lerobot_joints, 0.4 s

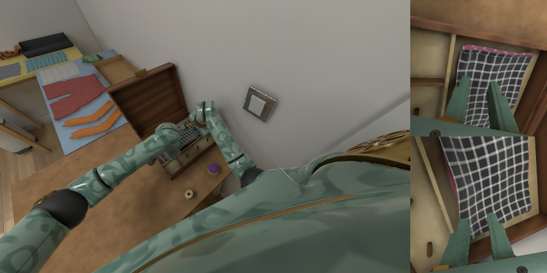R joints 19 -1 -7 97 148 110 -134, 505 -178 66, 35 10 -93, 90 25 37, 24. L joints 54 4 -79 84 63 -111 36, 461 -16 67, 36 10 -93, 89 24 38, 24. Torso joints 394. Base. Camera 112 -32 619, 51 -25 -82, -45 -89 0
{"right_j1.pos": 19.1, "right_j2.pos": -1.2, "right_j3.pos": -6.7, "right_j4.pos": 97.4, "right_j5.pos": 147.7, "right_j6.pos": 110.5, "right_j7.pos": -134.0, "right_grip.pos": 21, "left_j1.pos": 53.7, "left_j2.pos": 4.4, "left_j3.pos": -79.2, "left_j4.pos": 83.9, "left_j5.pos": 62.7, "left_j6.pos": -111.0, "left_j7.pos": 35.9, "left_grip.pos": 22, "t1.pos": 393.6, "forward.pos": 0.0, "left.pos": 0.0, "turn_left.pos": 0.0}

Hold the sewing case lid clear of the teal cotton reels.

{"right_j1.pos": 19.8, "right_j2.pos": 0.3, "right_j3.pos": -8.5, "right_j4.pos": 101.1, "right_j5.pos": 146.1, "right_j6.pos": 116.3, "right_j7.pos": -134.6, "right_grip.pos": 27, "left_j1.pos": 54.7, "left_j2.pos": 5.4, "left_j3.pos": -78.3, "left_j4.pos": 87.9, "left_j5.pos": 66.4, "left_j6.pos": -116.0, "left_j7.pos": 39.0, "left_grip.pos": 27, "t1.pos": 393.4, "forward.pos": 0.1, "left.pos": -0.1, "turn_left.pos": 0.0}
